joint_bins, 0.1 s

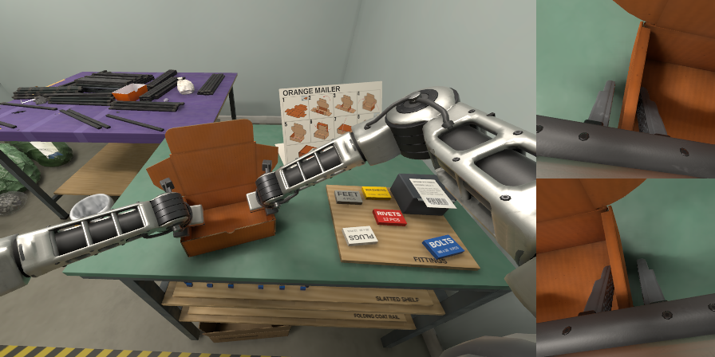R joints 88 22 -127 90 -132 51 -88, 531 -125 25, 51 -6 -86, 3 -100 8, 30. L joints 63 29 -92 91 -146 70 -106, 523 116 25, 51 7 -86, 1 -100 -8, 28. Torso joints 466. Base. Head -15 43. Camera 113 -22 526, 72 -19 -67, -26 -97 0

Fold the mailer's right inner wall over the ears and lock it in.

128 128 128 128 128 129 128 69 128 128 128 128 128 128 128 66 128 128 128 128 128 128
